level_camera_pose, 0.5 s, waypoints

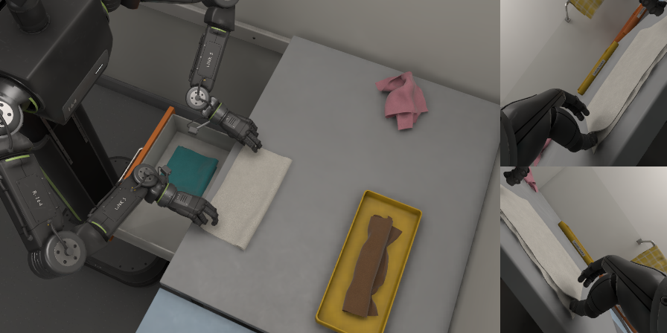R -123 1296 528, 40 87 -30, 86 -47 -20, 31, tips 13 18 105, 20 61 105, 5 61 105, -8 33 55, -18 33 50. L -7 1297 754, 49 86 -13, -68 47 56, 30, tips 13 -18 104, 20 -61 105, 5 -61 105, -9 -34 55, -18 -33 50. Base. Camera 2172, -1 88 47, 100 1 0
R469824382540587470586453480031t500500500i500500500m500500500r500500500l500500500 L498824439549586487432547556030t500500500i500500500m500500500r500500500l500500500 B500500500

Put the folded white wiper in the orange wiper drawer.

R468822382539587472587454480030m500501500 L497822440548587487431546556031m500499500
